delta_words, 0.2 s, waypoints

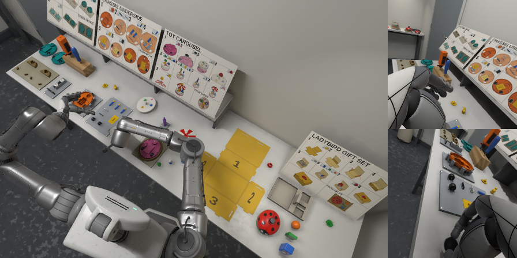R -362 1188 559, 0 100 0, -52 0 86, 10, tips 17 32 122, 18 68 123, 7 48 70, -11 45 62. L -450 902 610, 55 63 54, 68 3 -73, 104, tips 9 10 133, 25 -112 135, 6 -113 135, -11 -113 131. Base. Camera 2015, 4 88 48, 100 -4 0

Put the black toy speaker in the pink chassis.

R up 6 cw 1 close 10t500504499i501496499m500500500r500500501 L right 0 tipaway 0
